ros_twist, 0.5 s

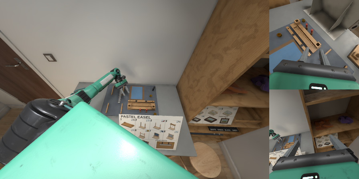R 439 -359 608, 82 38 -43, 43 -90 2, 110. L 543 401 153, -21 -66 -72, -95 30 0, 38. Base. Head 32 50. Camera 119 41 864, 54 34 -77, 53 -85 0

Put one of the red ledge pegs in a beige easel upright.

right_twist: {linear: {x: 0.000, y: -0.001, z: 0.000}, angular: {x: 0.00, y: 0.00, z: 0.00}}
right_gripper: {position: 0.110}
left_twist: {linear: {x: 0.037, y: -0.208, z: -0.048}, angular: {x: -0.01, y: 0.00, z: -0.23}}
left_gripper: {position: 0.038}
cmd_vel: {linear: {x: 0.000, y: 0.000}, angular: {z: 0.000}}
head: {pan: 0.00, tilt: 0.00}
